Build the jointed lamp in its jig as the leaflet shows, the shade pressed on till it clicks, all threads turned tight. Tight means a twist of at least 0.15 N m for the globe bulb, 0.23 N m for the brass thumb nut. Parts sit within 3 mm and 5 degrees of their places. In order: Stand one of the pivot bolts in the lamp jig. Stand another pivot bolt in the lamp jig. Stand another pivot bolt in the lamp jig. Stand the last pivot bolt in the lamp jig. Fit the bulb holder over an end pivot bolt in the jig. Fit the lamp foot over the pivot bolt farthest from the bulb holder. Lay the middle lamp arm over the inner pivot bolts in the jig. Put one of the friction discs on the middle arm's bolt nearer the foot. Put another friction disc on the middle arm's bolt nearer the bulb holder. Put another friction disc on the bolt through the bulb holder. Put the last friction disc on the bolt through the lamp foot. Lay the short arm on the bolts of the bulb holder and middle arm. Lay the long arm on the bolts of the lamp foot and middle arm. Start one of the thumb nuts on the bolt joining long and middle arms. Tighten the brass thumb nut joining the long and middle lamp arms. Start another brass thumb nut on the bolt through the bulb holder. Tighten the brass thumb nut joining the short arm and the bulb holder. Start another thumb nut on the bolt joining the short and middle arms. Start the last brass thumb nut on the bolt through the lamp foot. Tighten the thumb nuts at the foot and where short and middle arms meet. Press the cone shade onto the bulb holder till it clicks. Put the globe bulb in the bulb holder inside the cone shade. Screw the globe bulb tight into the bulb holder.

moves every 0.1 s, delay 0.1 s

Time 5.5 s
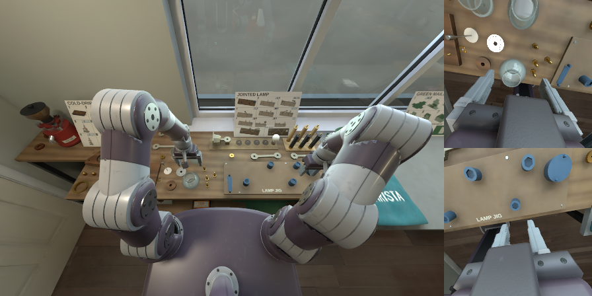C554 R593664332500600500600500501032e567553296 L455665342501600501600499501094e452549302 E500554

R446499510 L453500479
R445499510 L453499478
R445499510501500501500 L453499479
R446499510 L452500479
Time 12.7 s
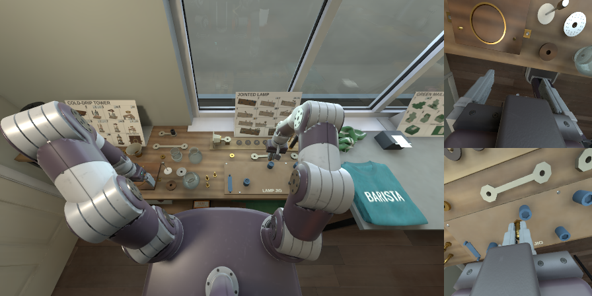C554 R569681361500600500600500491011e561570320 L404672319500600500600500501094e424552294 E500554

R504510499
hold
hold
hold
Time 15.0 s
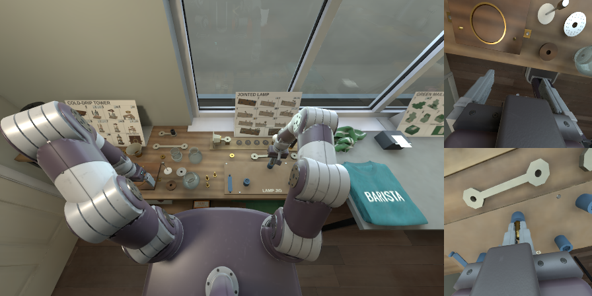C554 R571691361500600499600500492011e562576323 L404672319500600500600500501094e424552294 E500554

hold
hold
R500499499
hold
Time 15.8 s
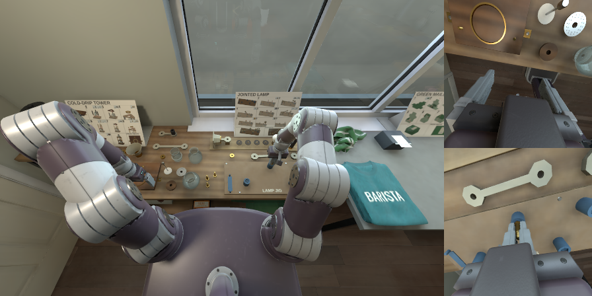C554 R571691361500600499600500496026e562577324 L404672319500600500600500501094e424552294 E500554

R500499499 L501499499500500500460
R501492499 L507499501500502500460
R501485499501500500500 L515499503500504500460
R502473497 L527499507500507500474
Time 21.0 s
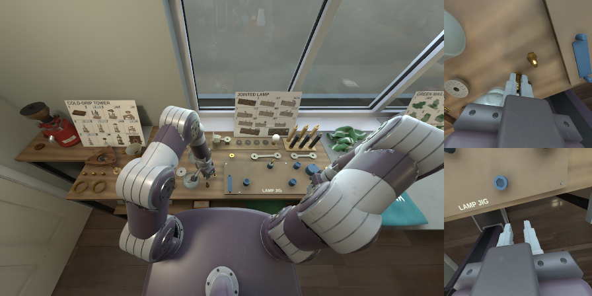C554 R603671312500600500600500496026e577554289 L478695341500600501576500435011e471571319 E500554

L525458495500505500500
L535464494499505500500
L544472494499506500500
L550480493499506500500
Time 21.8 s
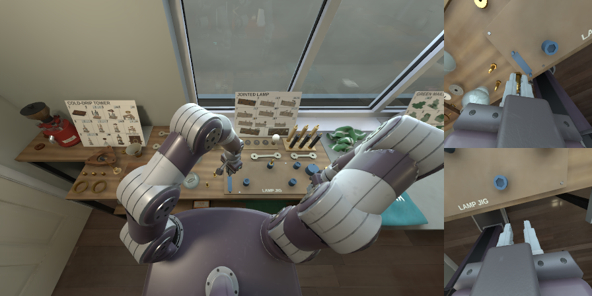C554 R603671312500600500600500496026e576554289 L515676336499600500565501424011e488562305 E500554

L548512493500505499500
L540521494500505499500
L525523497
L511520498500502498500
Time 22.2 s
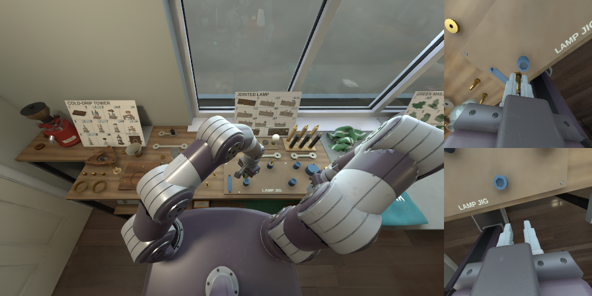C554 R603671312500600500600500496026e576554289 L532684334498600500560501420011e499572305 E500554

L503511498
hold
L499499499
hold
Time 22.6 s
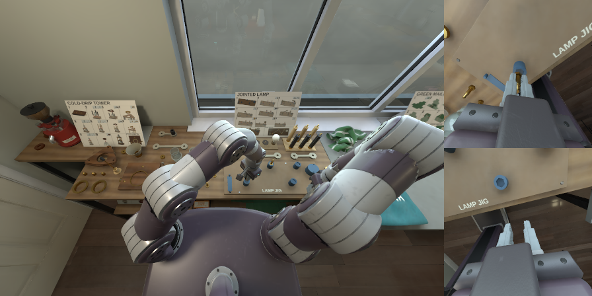C554 R603671312500600500600500496026e576554289 L533687334500600500560500420011e500574305 E500554

L499500499
L500501498
L500503497500499501500
L500504497
L500504498
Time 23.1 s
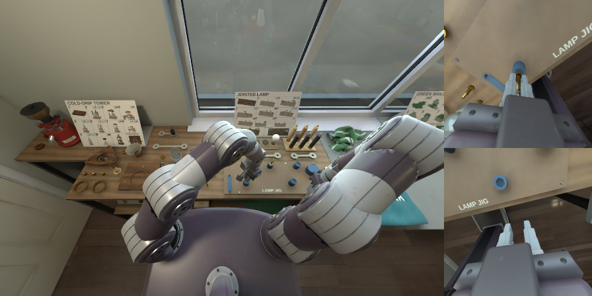C554 R603671312500600500600500496026e576554289 L533688334499600500560501420011e501575305 E500554

L499505498
L499505499
L499504499500500499500
L499504499
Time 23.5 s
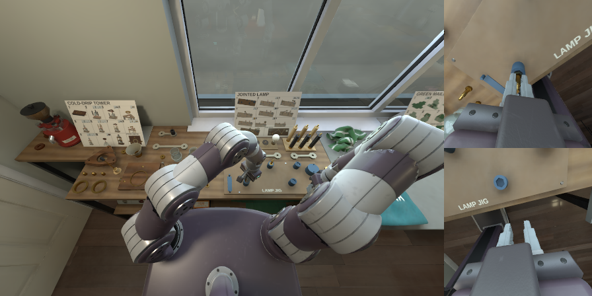C554 R603671312500600500600500496026e576554289 L533690333499600500560501420011e501576306 E500554

L499504499500498500500
L499503499500496500500
L499503499500495500500
L499502499500495500500
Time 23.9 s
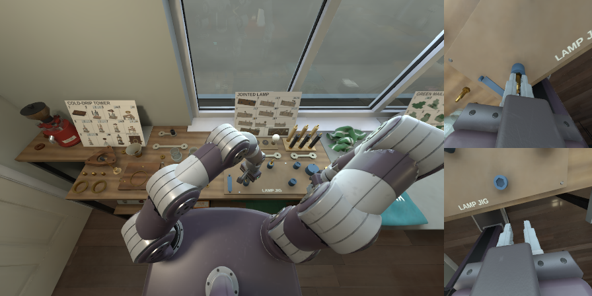C554 R603671312500600500600500496026e576554289 L533692333499600500563500423011e502578306 E500554

L499501499500497500500
hold
hold
L499500499500499500515
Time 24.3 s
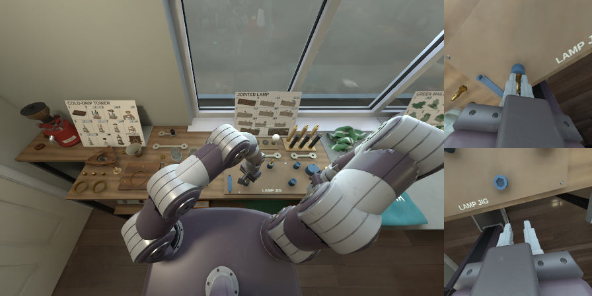C554 R603671312500600500600500496026e576554289 L533693333500600500566500425011e502578307 E500554

hold
L499500499500500500500
hold
L499494499
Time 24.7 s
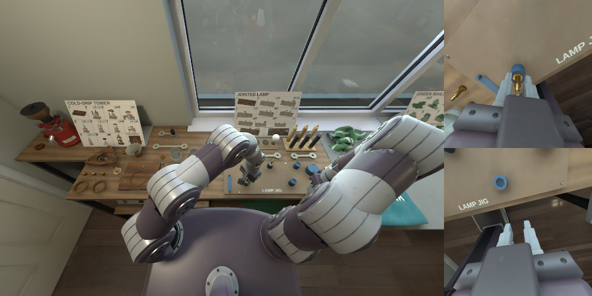C554 R603671312500600500600500496026e576554289 L533693333499600500567500425026e502578307 E500554

L499486499
R495499500500500500506 L497474499
R487499502 L494463498500499500500
R476499506 L483460496500497500500
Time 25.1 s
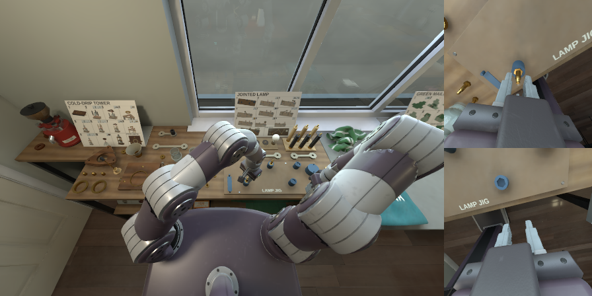C554 R601672312500600500600500496032e575554289 L532683333500600500567500426026e498571304 E500554

R464498509 L467466494500495500500
R456498512501499500500 L454475492500494500500
R451499513 L448483490500494501500
R450499514 L446490490499495501500
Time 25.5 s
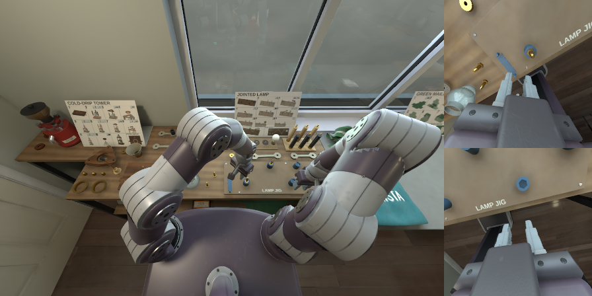C554 R584671317501600500600499497032e566552292 L516671330500600500573500431026e486558299 E500554

R449499514500499501500 L446494490499495501500
R449499515 L446496490500494501500
R449499514 L446498489500494501500
R449499514501499501500 L445499489500494501500
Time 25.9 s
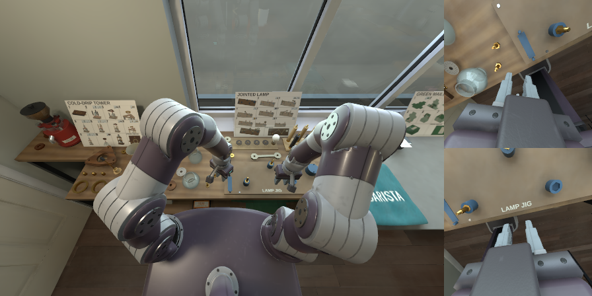C554 R563671324501600500600499497032e555551295 L493669327501600500578500437026e474551297 E500554

R448500514 L445500490500494501500
R448500514 L445500490499495501500
R449499514 L446500490499495501500
R449499514500499502500 L446500490500494501500
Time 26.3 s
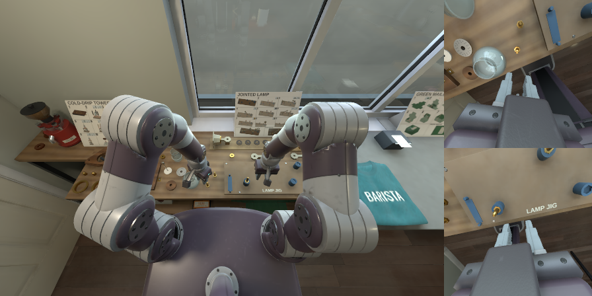C554 R542671330502600500600498498032e543552298 L470669323501600500582499443026e461548295 E500554

R449500514 L447500489500494501500
R449501514 L447500490500494502500
R449502514501499501500 L446500490500495502500
R450504514 L446500490500495501500
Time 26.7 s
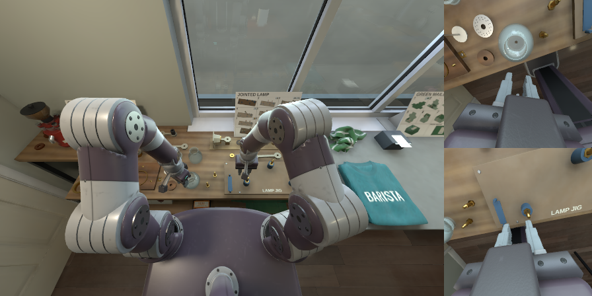C554 R520672336501600500600499499032e532555302 L448669319501600500587499451026e449547293 E500554

R451506514 L447499490500494501500
R451510514500499502500 L447499490500494502500
R452514514 L446499490500494502500
R457519513 L446500490500494502500
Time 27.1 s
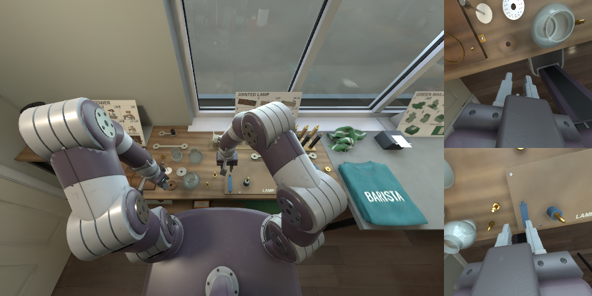C554 R499676342501600500600499500032e520563308 L425669315502600501591499458026e437547290 E500554

R464526510 L446500490499494502500
R475527507501499501500 L448500491499495502500
R487522503 L451501491499495502500
R496514500 L460503492500496502500
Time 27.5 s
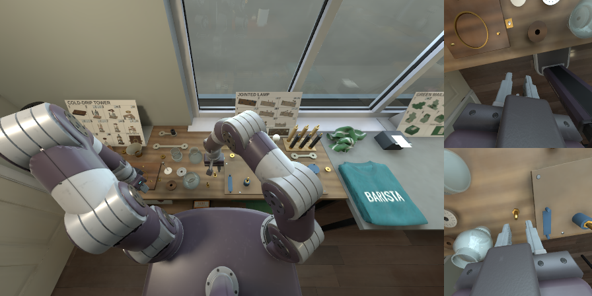C554 R488687345501600500600499501032e512573312 L403670311501600500594499465026e426550288 E500554

R500506499 L473506494500497501500
L485506496500498501500
hold
L499501499
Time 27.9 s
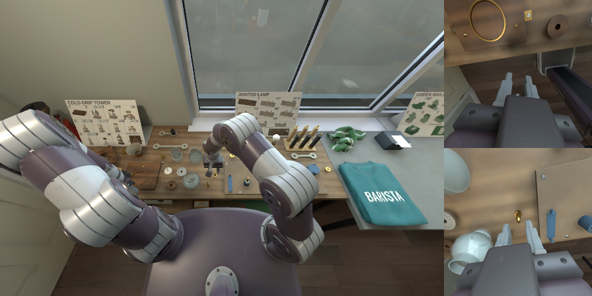C554 R488688345500600500600500501032e511574313 L395672310501600501595500468026e420552289 E500554

L501500499
hold
hold
hold
R503500499 L502499499
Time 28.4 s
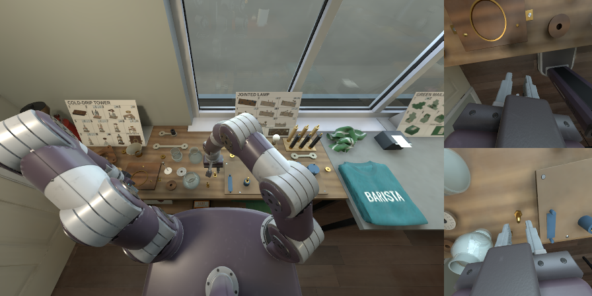C554 R488688345500600500600500501032e511574313 L395673310500600500595500468026e420553289 E500554

L503498499
hold
L501499499
hold
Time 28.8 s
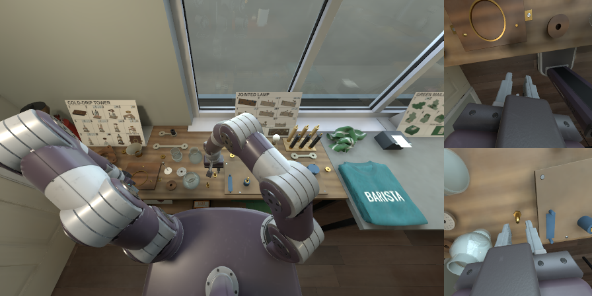C554 R488689345500600500600500501032e511574313 L395672310500600500595500468026e420552289 E500554

R501500500
R501507500
R501516500
R501522499
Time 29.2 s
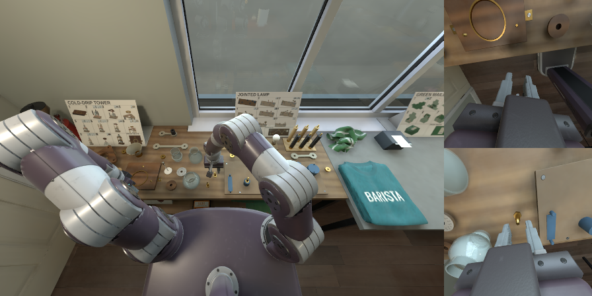C554 R488692345500600500600500501032e511577314 L395672310500600500595500468026e420552289 E500554

R500523499500500501500
R501520499
R501514499
R501507499
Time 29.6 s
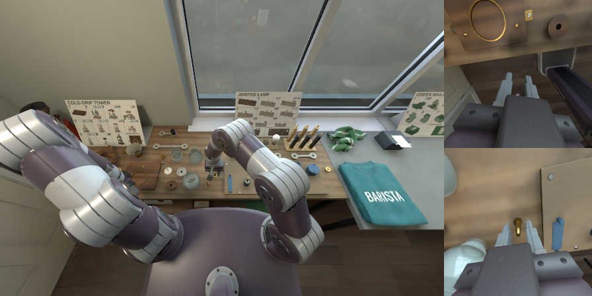C554 R488701345500600500600500501032e509584317 L395673310500600500595500468026e420552289 E500554

hold
hold
R501499499500500500468
hold
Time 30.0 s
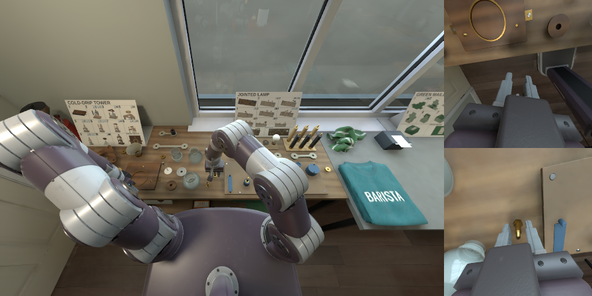C554 R488701345500600500600500501030e509584317 L395673310500600500595500468026e420552289 E500554

hold
hold
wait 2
R501491499
R502481499
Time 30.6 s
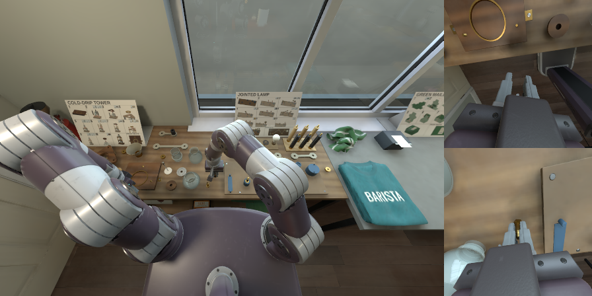C554 R488701345500600500600500501011e509583317 L395673310500600500595500468026e420552289 E500554

R509470500500501500500
R518463501500502500500
R530463503500503500500
R540468503499503499500
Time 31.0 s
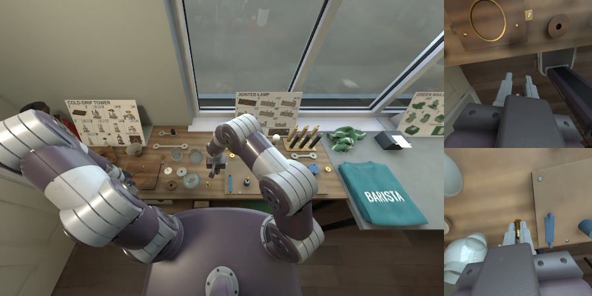C554 R493688346499600501600501499011e516571313 L395673310500600500595500468026e420552289 E500554

R547475504499503499500
R550481505500503499500
R552486505500503499500
R552489505
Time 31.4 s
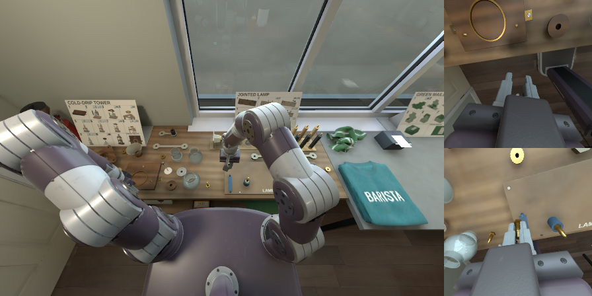C554 R513678348499600500600501495011e530563312 L395673310500600500595500468026e420553289 E500554

R553491505500502499500
R554493505500503499500
R554495504500503499500
R554496505500503499500
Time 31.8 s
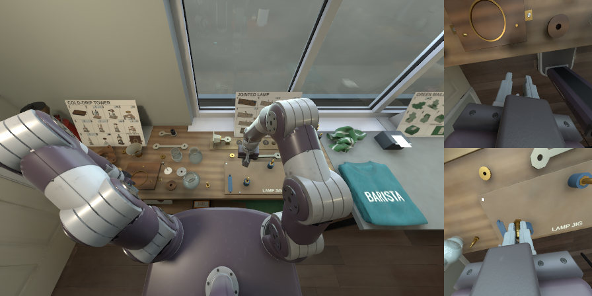C554 R535675351499600500600501491011e542561312 L395673310500600500595500468026e420553289 E500554

R554497505500503499500
R554498505500503499500
R554499504
R554500505500502499500
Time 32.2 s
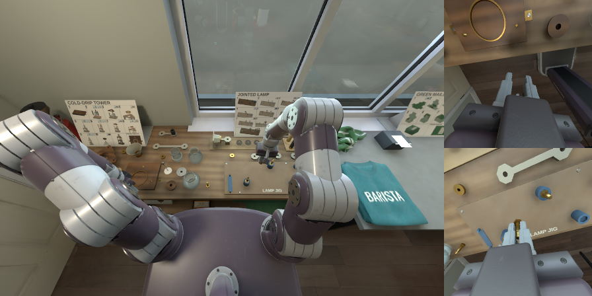C554 R557674354498600500599502487011e555561313 L395672310500600500595500468026e420553289 E500554

R554500505500503498500
R554500505500503498500
R554500505500503499500
R553501505500503499500
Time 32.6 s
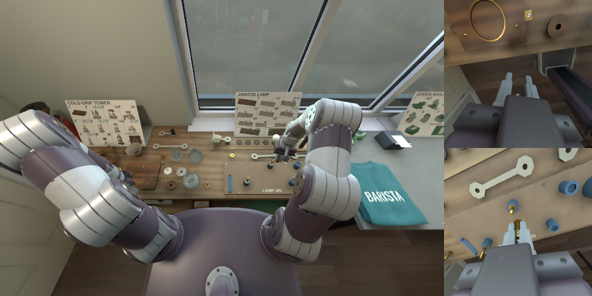C554 R579674356499600500599501484011e567565315 L395672310500600500595500468026e420553289 E500554

R553504505500503499500
R552508505
R548514504501502499500
R541518503501502499500
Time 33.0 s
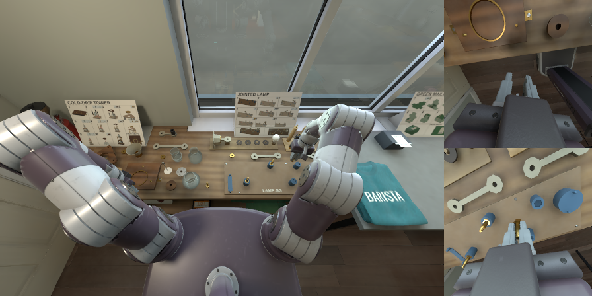C554 R601677359499600499598501481011e579573317 L395672310500600500595500468026e419553289 E500554

R527519502501502499500
R513517501
R505509500500501499500
R501502499
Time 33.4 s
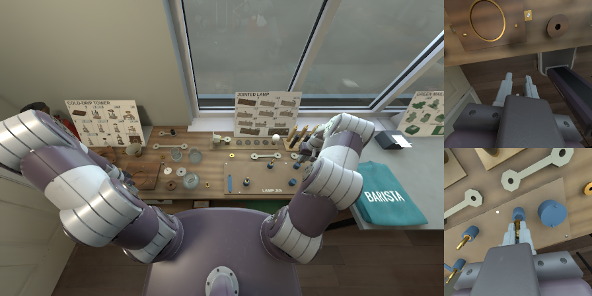C554 R610685360499600500598501478011e584580319 L395672310500600500595500468026e419552289 E500554

hold
hold
hold
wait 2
R499499499
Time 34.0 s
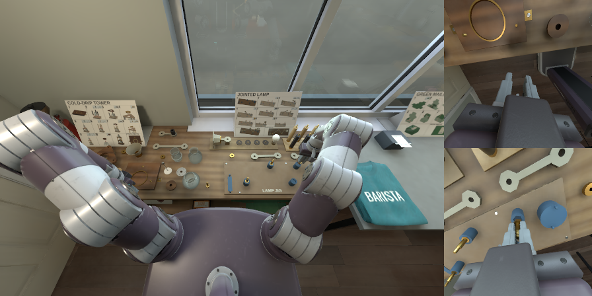C554 R611685360499600500597500478011e584580319 L395672310500600500595500468026e419552289 E500554

hold
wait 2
R500500499
R500503500
R500504500500499500500
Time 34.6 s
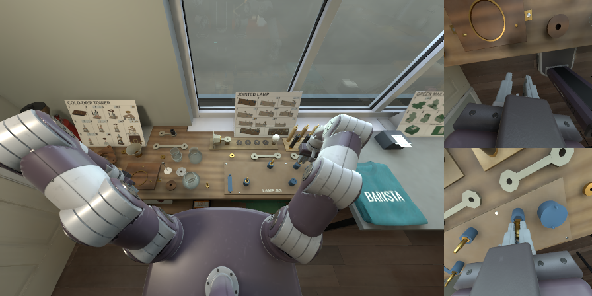C554 R611685360499600500597500478011e584580319 L395672310500600500595500468026e419552289 E500554

R500504499
R499505499
R499505499
R500504499
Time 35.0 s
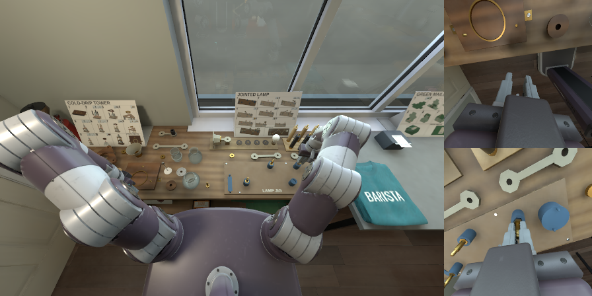C554 R610688360499600499598501478011e584582320 L395672310500600500595500468026e419552289 E500554

R500504499
R500504499501499500500
R500504499501497500500
R500505499500496500500
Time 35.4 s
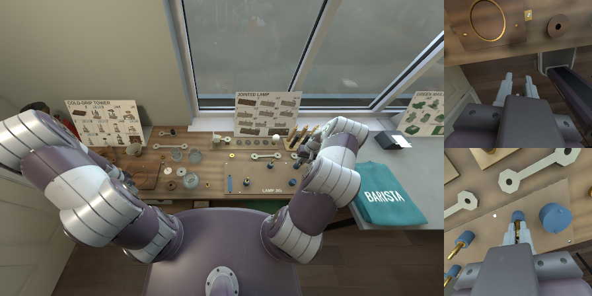C554 R611690361500600500598500479011e585583320 L395672310500600501595500468026e419553289 E500554

R500505500500495500500
R499502500500495500500
hold
hold
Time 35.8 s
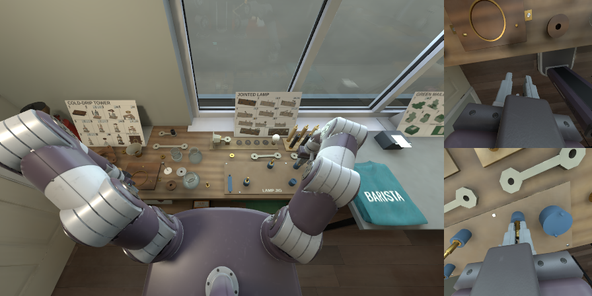C554 R611691361500600500599500486011e585584321 L395672310500600501595500468026e420553289 E500554

hold
R500500500500500500500
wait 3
R500499499
hold
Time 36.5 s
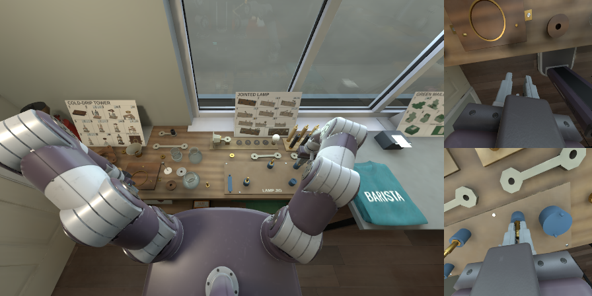C554 R611691360500600499599500486011e585584321 L395672310500600500595500468026e419552289 E500554

hold
hold
R500499499500500500515
hold
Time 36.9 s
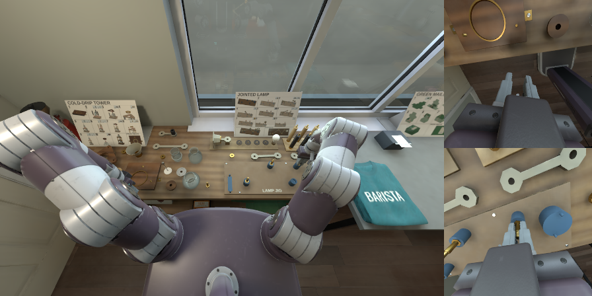C554 R611691360500600499599500486024e585584320 L395672310500600500595500468026e419552289 E500554

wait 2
R500498499
R499491500
R499482500
R497469499
